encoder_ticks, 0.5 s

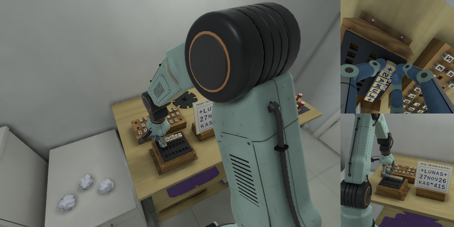R joints -8 21 114 -4 33 10, 443 55 104, 7 -1 -100, 100 1 7, 12, tips 0 -30 146, 6 2 147, -6 2 147. Torso joints 275. Base. Camera 46 177 705, 63 -28 -73, -41 -91 0
1962,2292,3343,2000,2423,2165,12,0,-30,146,6,2,147,-6,2,147,275,0,0,2048

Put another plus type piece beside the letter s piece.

1963,2292,3343,2000,2423,2165,16,0,-35,146,6,3,147,-6,3,146,275,0,0,2048
